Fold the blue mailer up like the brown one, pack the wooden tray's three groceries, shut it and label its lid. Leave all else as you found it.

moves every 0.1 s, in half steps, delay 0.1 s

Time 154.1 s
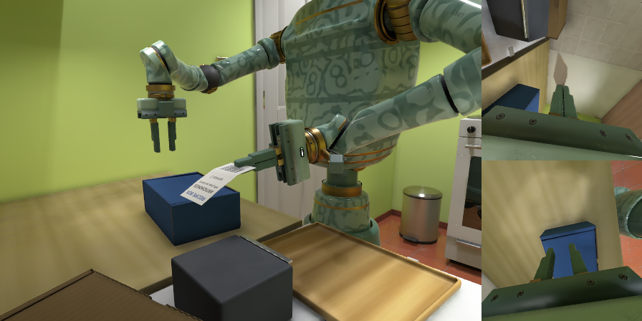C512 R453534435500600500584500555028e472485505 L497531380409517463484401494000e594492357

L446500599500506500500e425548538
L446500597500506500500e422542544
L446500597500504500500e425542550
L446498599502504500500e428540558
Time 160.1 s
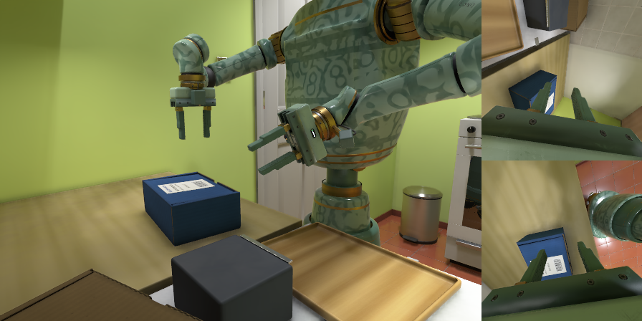C512 R470528449500600500584500555060e467484520 L508530387413540472461409488040e603483353

hold
hold
hold
hold
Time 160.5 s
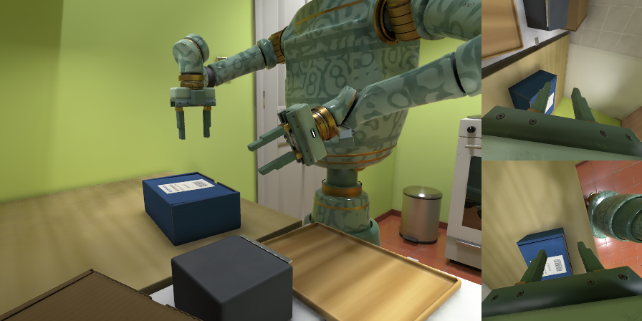C512 R470528449500600500584500555060e467484520 L508530387413540472461409488040e603483353

hold
hold
hold
hold
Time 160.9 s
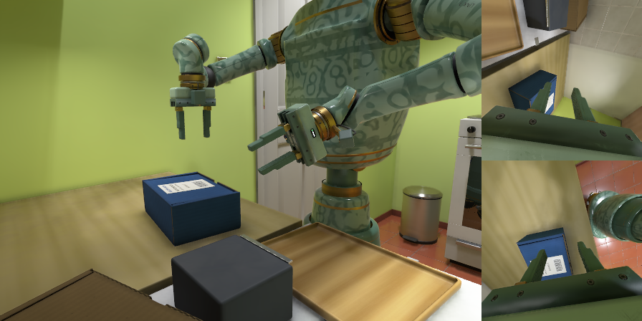C512 R470528449500600500584500555060e467484520 L508530387413540472461409488040e603483353

done
